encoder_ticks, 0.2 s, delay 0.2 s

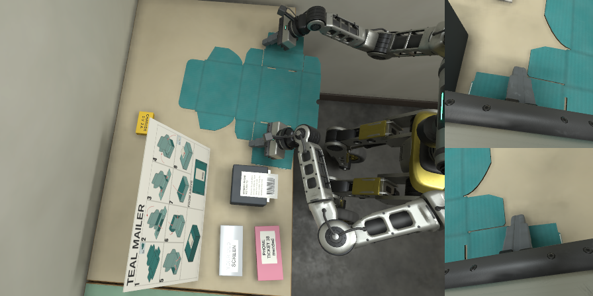R joints 21 23 -6 97 25 -73 2, 571 -289 16, 67 8 -74, 12 -99 1, 0. L joints 66 33 -88 103 25 -76 84, 537 114 17, 67 5 -74, 8 -100 0, 0. Torso joints 363. Base. Camera 581 426 1011, 5 -27 -96, -97 -23 1
2284,2313,1981,3151,2328,1222,2070,0,2797,2422,1045,3223,2335,1184,3005,0,363,0,0,2048

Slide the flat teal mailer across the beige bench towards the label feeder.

2287,2328,1988,3137,2367,1231,2033,1,2778,2386,1046,3261,2312,1085,3073,1,363,0,0,2048
